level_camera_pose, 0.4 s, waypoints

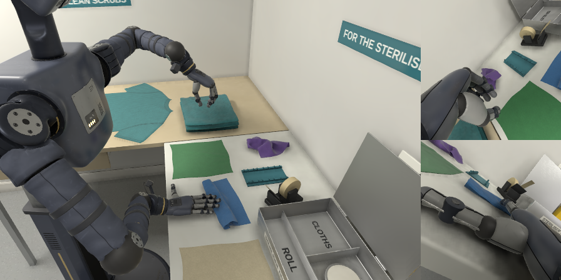R -64 811 710, 45 88 14, 87 -47 15, 96, tips 123 12 37, 27 143 96, 5 156 99, -18 147 95, -40 123 85. L -28 488 983, 0 100 0, -100 0 10, 17, tips 15 -31 124, 21 -62 125, 4 -63 125, -13 -63 121, -27 -65 109. Base. Camera 1611, -1 56 83, 100 1 0
R484703428545588514587453515096t500500500i500500500m500500500r500500500l500500500 L493622496500600500400500510017t500500500i500500500m500500500r500500500l500500500 B500500500

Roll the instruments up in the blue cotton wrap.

Ri500500499m500501498r500499502l500499501 Lt500499500m500501500l500501500
